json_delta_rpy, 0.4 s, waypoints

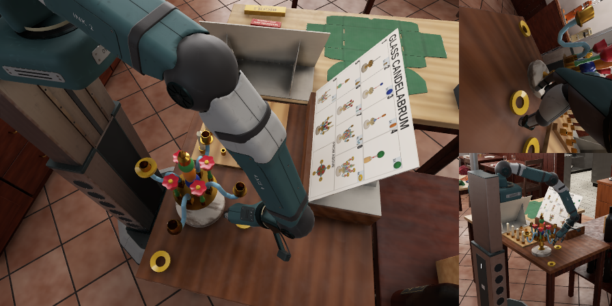R 429 -139 47, -3 34 -94, -100 -5 1, 47, tips 15 4 124, 15 89 125, 6 44 74. Base. Camera 474 -380 799, -15 50 -86, 98 21 -5

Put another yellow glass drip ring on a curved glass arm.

{"arm": {"position": {"x": -1.0, "y": -3.0, "z": -31.3}, "rotation": {"roll": 0.1, "pitch": -0.8, "yaw": -0.1}, "grip": 0.50, "thumb": {"thumb_x": 0.1, "thumb_y": -0.3, "thumb_z": 0.0}, "index": {"index_x": 0.0, "index_y": 0.1, "index_z": 0.0}, "middle": {"middle_x": 0.0, "middle_y": 0.0, "middle_z": 0.1}}, "base": {"forward": 0.2, "left": 0.0, "turn_left": 0.0}}
